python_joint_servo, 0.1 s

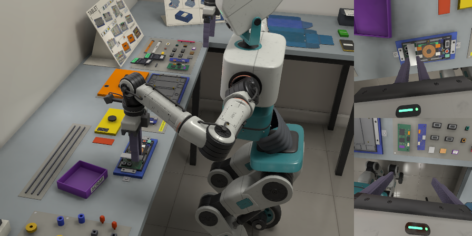R joints 158 79 -120 122 -59 115 -134, 285 -360 964, 0 0 -100, 0 -100 0, 128. L joints 140 87 -120 108 99 -108 25, 349 465 874, -1 0 -100, 6 -100 0, 22. Torso joints 196. Base. Camera -58 1503 1726, 21 -82 -54, -96 -26 2
right.servo_j([2.754, 1.378, -2.088, 2.124, -1.030, 2.004, -2.331])
right.gripper.move(0.128)
left.servo_j([2.440, 1.521, -2.099, 1.879, 1.722, -1.889, 0.434])
left.gripper.move(0.022)
torso.move(0.196)
base.move(0.000, 0.000, 0.000)

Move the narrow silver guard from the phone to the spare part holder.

left.servo_j([2.442, 1.548, -2.066, 1.789, 1.679, -1.940, 0.321])
left.gripper.move(0.012)
